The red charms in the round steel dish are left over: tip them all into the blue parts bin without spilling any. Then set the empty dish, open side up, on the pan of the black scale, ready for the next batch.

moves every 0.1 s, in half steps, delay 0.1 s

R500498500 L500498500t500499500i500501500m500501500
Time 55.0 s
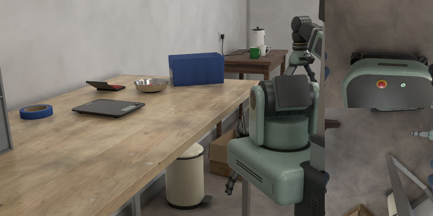C516 R630591620500600500405500470126t500425646i512574647m488574647e636539598 L572687599500600500595500530126t500575645i512426647m488426647e574614577

R514496505500504500500 L513488501500506502500t500488500i500512500m500512500
R534492512502510501500 L536472503500516506500i500512500m500512500
R567484520504520501500 L562446509499528511500t500489500i500511500m500511500
R597478525506530500500 L584418514498540515500t500493499i500511499m500511499
R620474527506536500500 L596390519497546513500t500494500i500511500m500511500
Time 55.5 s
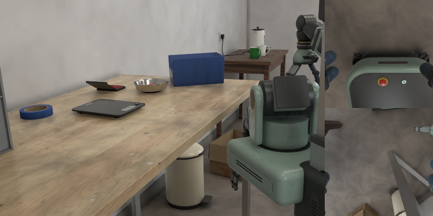C516 R636589622499600501403500476126t500425646i512574647m488574647e640538599 L579682599496600500598504521106t500562646i512439647m488439647e578611577

R636472523508540500500 L596368521496550507500t500494500i500511500m500511500
R636470517508540500500 L590354521496550501500t500494500i500512500m500512500
R630472506508538500500 L581346519495548497500t500493500i500512500m500512500
R608476502506532499500 L572340515497548495500t500492500i500512500m500512500
R582482498506526499500 L565336510496548493500t500491500i500505500m500505500
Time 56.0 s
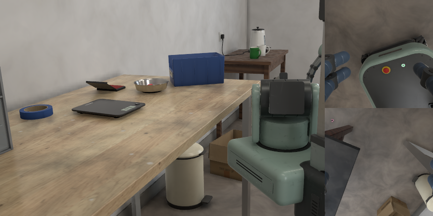C516 R663584625499600507400499503126t500425646i512574647m488574647e660534599 L597654603492600500599508486080t500553646i512456647m488456647e595590579

R553488497503516497500 L555334507498548492500t500491500i500505500m500505500
L549332504500548492500t500491500i500504500m500504500
L542328502504550491500t500491500
L533326500508550492500t500497500i500505500m500505500
L517326502515550494500t500485498i500514498m500514498
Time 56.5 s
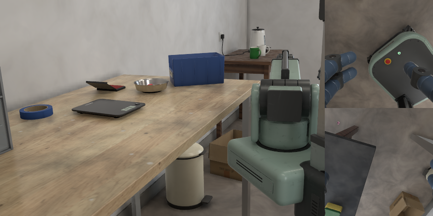C516 R672582625501600509401500512126t500425646i512574647m488574647e668533598 L608620604497600503588504454059t500540646i512463647m488463647e602564579

L501326504520550497500t500494499i500505499m500505499
L472332511523548500500t500499500i500497500m500497500
R500498500 L441344521526544506500
L406368534527534510500
L375396542526526514500
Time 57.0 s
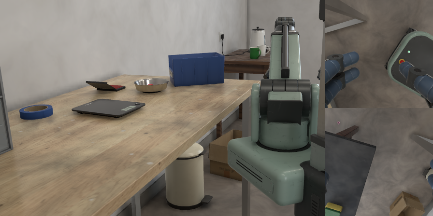C516 R672582625501600509401500512126t500425646i512574647m488574647e668533598 L605586606501598518568513428053t500536645i512466646m488466646e599538574

L351424546523516517500
L338448545519510518500
L333464542515504519500
L330476537514500521500
L326484532512500522500
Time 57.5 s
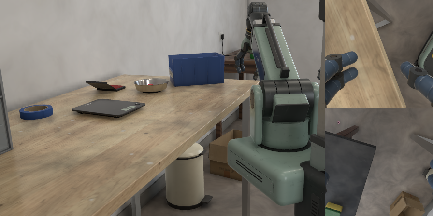C516 R672582625501600509401500512126t500425646i512574647m488574647e668533598 L575572616493594533558530424055t500537646i512464646m488464646e581527574

L325488528512498522500
L324492524509500520500
L324494522507498521500
L323496520507500521500
L323498520509502518500
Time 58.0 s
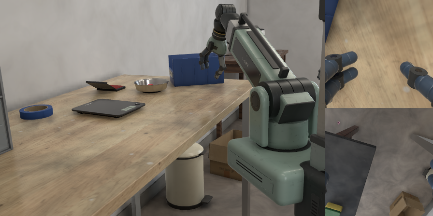C516 R672582625501600509401500512126t500425646i512574647m488574647e668533598 L539570622480590539553543427055t500537646i512464646m488464646e559527577

L328498523509504518500
L338496527510504516500
L361496531510504514500
L388494530511506512500
L425496523508504508500
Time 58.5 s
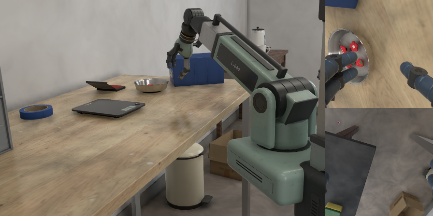C516 R672582625501600509401500512126t500425646i512574647m488574647e668533598 L506569628472585545546553429055t500537646i512464646m488464646e536528580

L460496514
L485498506
hold
hold
hold
L488510501t500493500i500507500m500507500
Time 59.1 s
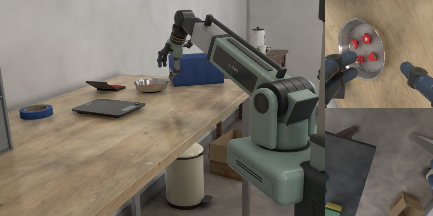C516 R672582625501600509401500512126t500425646i512574647m488574647e668533598 L499569630471583548543556429055t500537646i512464646m488464646e529528582

L478524502t500488500i500512500m500512500
L468542504t500488500i500512500m500512500
L467554508t500488500i500512500m500512500
L470558514t500494500i500505500m500505500
L475560517t500490497i500507498m500507498
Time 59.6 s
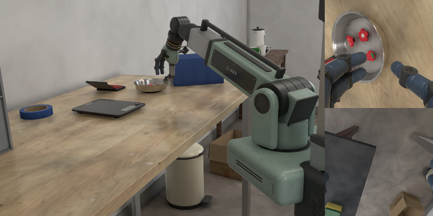C516 R672582625501600509401500512126t500425646i512574647m488574647e668533598 L495576631471583548543556430028t500523646i512478647m488478647e526533582

L481552515t500495500i500504500m500504500
L487544514i500504500m500504500
L492534510i500503501m500503501
L496524507t500491497i500507498m500507498
Lt500479490i500516494m500516494
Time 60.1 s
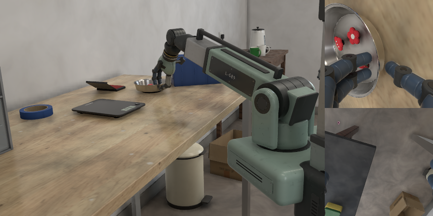C516 R672582625501600509401500512126t500425646i512574647m488574647e668533598 L491586634471583548543556429016t500517646i512483646m488483646e522541585

L499504502t500501500i500500501m500500501
Lt500508503i500496502m500496502
Lt500511504i500493503m500493503
Lt500506502i500497501m500496501
Lt500502500m500499500
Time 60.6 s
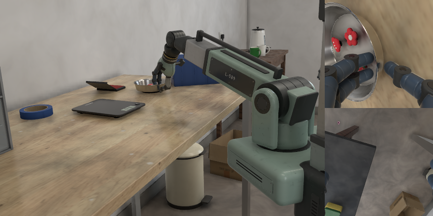C516 R672582625501600509401500512126t500425646i512574647m488574647e668533598 L491587635471583548543556430015t500517645i512485647m488485647e522543585

hold
Lt500499500
L500498500
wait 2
Lt500495500i500505500m500505500
L500498500
Lt500495500i500506500
Lt500495500i500506500m500505500
Lt500495500i500506500m500505500
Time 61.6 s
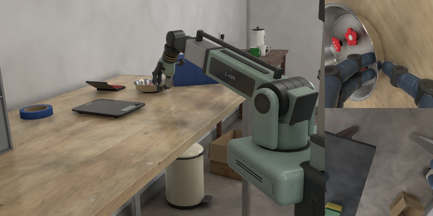C516 R672582625501600509401500512126t500425646i512574647m488574647e668533598 L491587635471583548543556430005t500512646i512489647m488489646e522543585

Lt500495500i500506500m500505500
Lt500499499i500502499m500502500
Lt500487493i500511494m500509495
Lt500475485i500521489m500519490
Lt500467477i500527484m500525485
Lt500468478
Lt500469479i500527484
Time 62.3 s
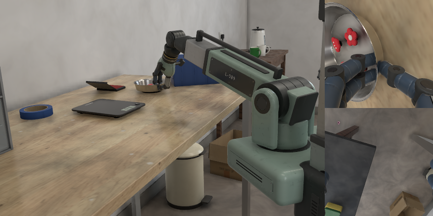C516 R672582625501600509401500512126t500425646i512574647m488574647e668533598 L491587635471583548543556429000t500507644i512493647m488493646e522543585

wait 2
L500496500
L500490500502500501500
L500480500
L502462500505502503500
L502444500507502504500
L504418501515504509500
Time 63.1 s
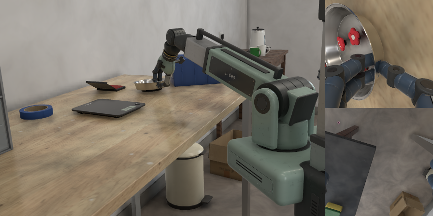C516 R672582625501600509401500512126t500425646i512574647m488574647e668533598 L491583635470582549543557430000t500507644i512493647m488493646e522541585

L507394502522504513500
L514374505524506514500t500472481i500529482m500527484
L518366508524506514500
L524374513517504510500
L525394516
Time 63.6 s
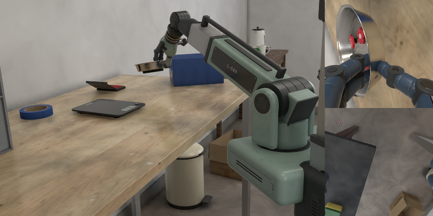C516 R672582625501600509401500512126t500425646i512574647m488574647e668533598 L493561636466572561535570437000t500506643i512492647m488492647e526529580

L520430514
L510462508t500473483
hold
hold
L500498500502500501500
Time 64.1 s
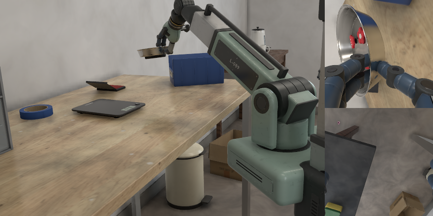C516 R672582625501600509401500512126t500425646i512574647m488574647e668533598 L496550638465570562534571439000t500506643i512492647m488492647e529519581

hold
hold
hold
L521480519499510511500
L544462543493522520500i500530481m500528483
L569446569486534534500
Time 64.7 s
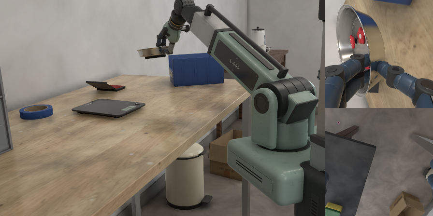C516 R672582625501600509401500512126t500425646i512574647m488574647e668533598 L496549639465569563533572439000t500506643i512492647m488492647e529519581

L579444583481538546500
L585454592479542555500
L586468594478540559500
L574480582474532562500t500474484
L557486564473522565500
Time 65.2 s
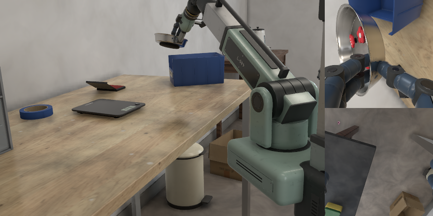C516 R672582625501600509401500512126t500425646i512574647m488574647e668533598 L512540655460566563493567426000t500506643i512492647m488492647e543512596

L540488544472510567500
L528492530472502569500
L526498522474496568500m500529482
L525502518478492567500
L529506517479492565500
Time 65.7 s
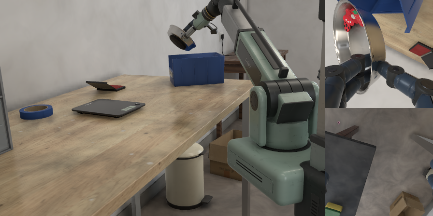C516 R672582625501600509401500512126t500425646i512574647m488574647e668533598 L520538664437554555461538417000t500506643i512493647m488491647e562516609

L529506515483490564500
L530508513487490561500t500474484i500527483m500530481
L530508511490490560500
L531504509492490558500
L533500508494488559500
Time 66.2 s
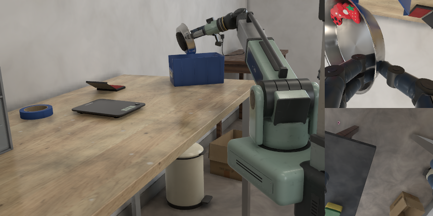C516 R672582625501600509401500512126t500425646i512574647m488574647e668533598 L526540667415527545456508411000t500507644i512495645m488491647e578531616

L533496506496488559500i500525485m500530480
L534498504500488558500
L532498502503488559500
L533502502505488559500
L529504501506488554500t500471483i500523487
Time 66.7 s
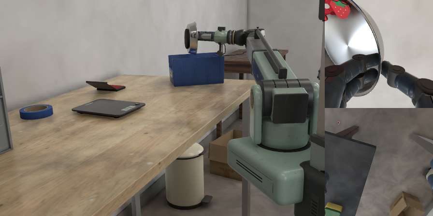C516 R672582625501600509401500512126t500425646i512574647m488574647e668533598 L532539668408491537464489407000t500508645i512496645m488492646e587549621

L527506499508490548500
L518502498506494533500
Lt500470481i500522488m500528482
hold
hold
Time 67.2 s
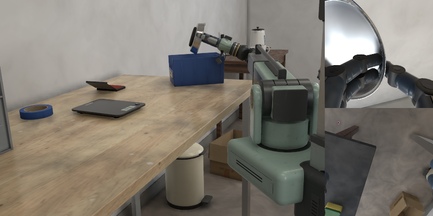C516 R672582625501600509401500512126t500425646i512574647m488574647e668533598 L537540668413462531474483405000t500509645i512497645m488493646e589564624

hold
L498498500
hold
L491490490502500500500
L476474471503500497500t500469480i500521488
L455460443509498487500
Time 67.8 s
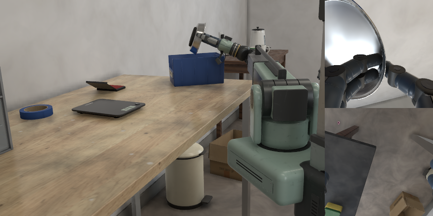C516 R672582625501600509401500512126t500425646i512574647m488574647e668533598 L537540668413462531474483405000t500509645i512497645m488493646e588564624

L433454416516498473500
L418458395525498459500
L408464383530496449500
L405474376535496442500i500520489m500529481
L402482374536496439500
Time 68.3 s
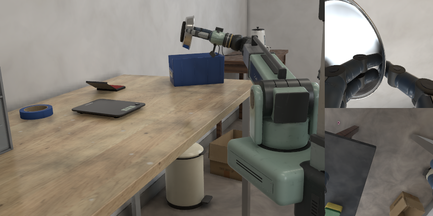C516 R672582625501600509401500512126t500425646i512574647m488574647e668533598 L524532652406477526473499404000t500509645i512497645m488493646e580551611

L402492374536496437500
L402498374536494437500
L403504376536494437500
L403510376536494439500
L403516376536496439500
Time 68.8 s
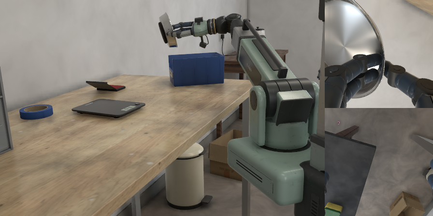C516 R672582625501600509401500512126t500425646i512574647m488574647e668533598 L503532626404514522483532407000t500509645i512497645m488493646e565533590

L403524376536496439500
L403530376536496437500
L405536378536496437500
L405544380536496437500
L408552383536496437500
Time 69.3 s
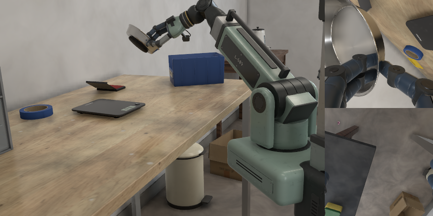C516 R672582625501600509401500512126t500425646i512574647m488574647e668533598 L482539601417550527506556417000t500508645i512495646m488493646e543522566

L409562387536496439500
L412570390536494439500t500471482i500524486m500529480
L418584395535494442500
L424596404532496447500
L436602417527498458500
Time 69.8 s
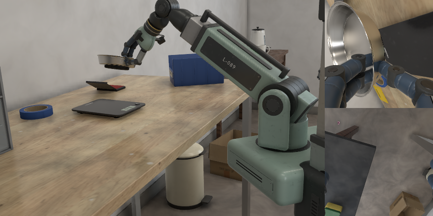C516 R672582625501600509401500512126t500425646i512574647m488574647e668533598 L464553578444573540537565433000t500507644i512493647m488493646e516522542

L451600438518498473500
L469590458t500472483i500526484
L481576476
L490560486
L496548493500500500500
